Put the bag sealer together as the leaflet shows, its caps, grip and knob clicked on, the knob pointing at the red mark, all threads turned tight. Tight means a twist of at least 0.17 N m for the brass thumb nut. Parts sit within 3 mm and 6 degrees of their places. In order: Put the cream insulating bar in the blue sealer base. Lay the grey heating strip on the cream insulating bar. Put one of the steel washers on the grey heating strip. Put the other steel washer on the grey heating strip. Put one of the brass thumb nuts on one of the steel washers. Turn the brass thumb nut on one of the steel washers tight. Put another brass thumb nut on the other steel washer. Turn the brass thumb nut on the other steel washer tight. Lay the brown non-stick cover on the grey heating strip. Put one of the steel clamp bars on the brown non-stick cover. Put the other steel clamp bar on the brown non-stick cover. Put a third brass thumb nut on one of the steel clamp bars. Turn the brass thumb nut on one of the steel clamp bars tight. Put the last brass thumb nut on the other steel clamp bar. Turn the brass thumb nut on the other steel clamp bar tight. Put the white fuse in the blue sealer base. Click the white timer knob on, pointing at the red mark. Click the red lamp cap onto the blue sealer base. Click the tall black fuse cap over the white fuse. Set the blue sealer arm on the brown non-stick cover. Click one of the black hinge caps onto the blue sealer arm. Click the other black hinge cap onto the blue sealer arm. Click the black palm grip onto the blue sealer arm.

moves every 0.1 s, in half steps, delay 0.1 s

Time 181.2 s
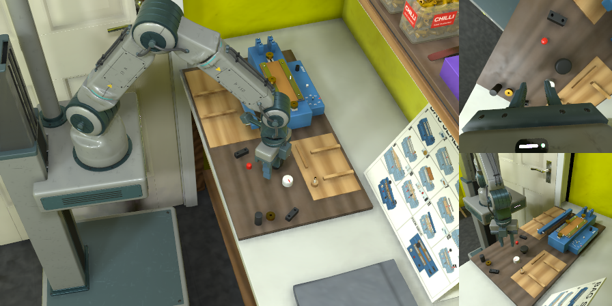C550 R531829508500600501548499588036e465711513

R495532403500454500500
R498538417500462500500
R498538450498476501500
R500534481
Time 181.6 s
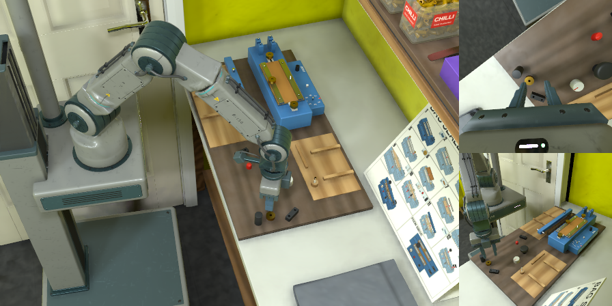C550 R531835488499600501517499599036e467717500

R500520500
hold
hold
hold
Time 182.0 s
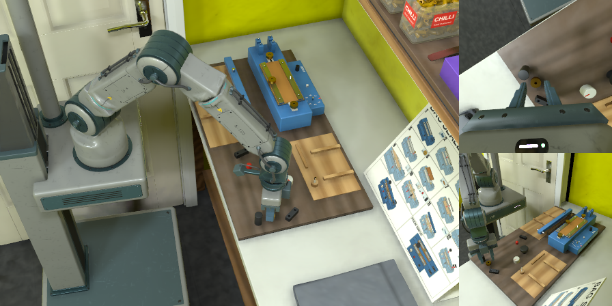C550 R531840485499600501513500599036e469719498

R500512500
R500524500
R500526500
R500518500
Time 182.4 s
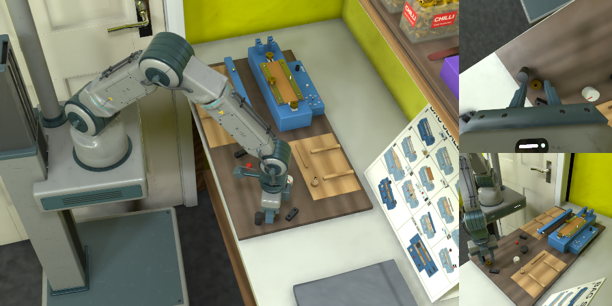C550 R531843486499600501513500599036e470720497

hold
hold
hold
R500500500500500500464
hold
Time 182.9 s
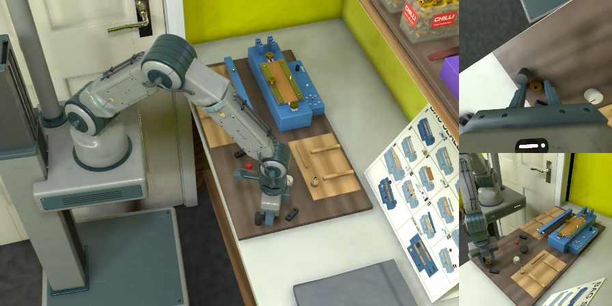C550 R531845485499600500513500599036e472721497

hold
R500500500
hold
hold
R500478500
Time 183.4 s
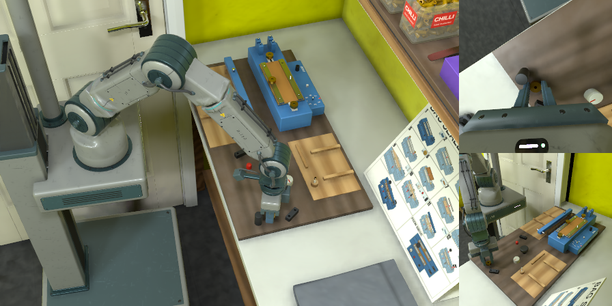C550 R531845486499600500513500599023e472722497

R501454504500496500500
R504436526500478500500
R509436552500456500500
R512450576500436500500
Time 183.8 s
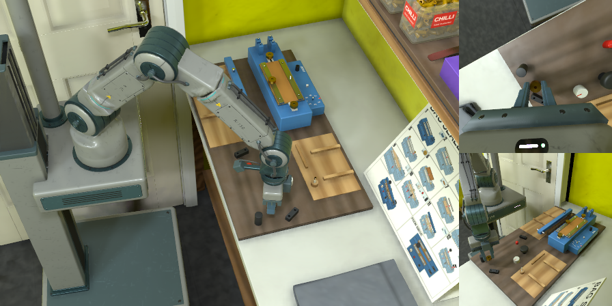C550 R531835489500600500502500600023e468718499

R515466590500424500500
R516476594500420500500
R516478594500420500500e501496510
R514478594500420500500
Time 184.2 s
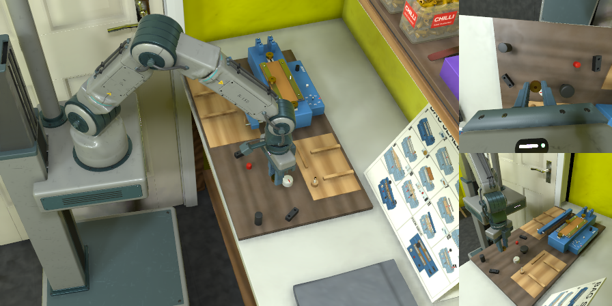C550 R534828507500600500450500587023e465714504

R516480594500420500500
R517480596500420500500
R516482594500420500500
R516482594500420500500
